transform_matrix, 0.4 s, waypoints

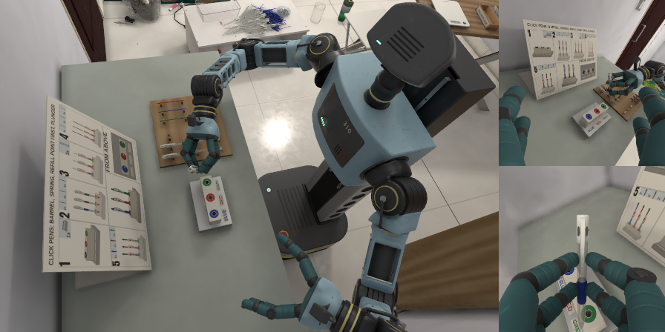R 505 11 161, 27 87 -41, 88 -40 -27, 5, tips 19 -10 131, 19 11 131, -19 10 131, -19 -11 131. L 434 321 307, 61 -73 -30, -66 -68 32, 112, tips 19 66 131, 19 -66 131, -19 -66 131, -19 66 131. Base. Camera 556 362 875, -23 -41 -88, -96 27 12
right matrix: 0.399 0.877 0.270 0.505 0.291 -0.400 0.869 0.011 0.870 -0.268 -0.414 0.161; gripper: 0.005; thumb: 0.019 -0.010 0.131; index: 0.019 0.011 0.131; middle: -0.019 0.010 0.131; ring: -0.019 -0.011 0.131
left matrix: 0.437 -0.660 0.611 0.434 -0.003 -0.681 -0.733 0.321 0.899 0.319 -0.300 0.307; gripper: 0.112; thumb: 0.019 0.066 0.131; index: 0.019 -0.066 0.131; middle: -0.019 -0.066 0.131; ring: -0.019 0.066 0.131
base: 0.000 0.000 0.000

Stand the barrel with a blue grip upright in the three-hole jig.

right matrix: 0.019 0.999 0.037 0.492 0.032 -0.038 0.999 0.101 0.999 -0.018 -0.033 0.167; gripper: 0.000; thumb: 0.019 -0.001 0.128; index: 0.019 -0.003 0.125; middle: -0.019 -0.002 0.125; ring: -0.019 0.002 0.125
left matrix: 0.436 -0.660 0.612 0.434 -0.003 -0.681 -0.732 0.321 0.900 0.318 -0.299 0.306
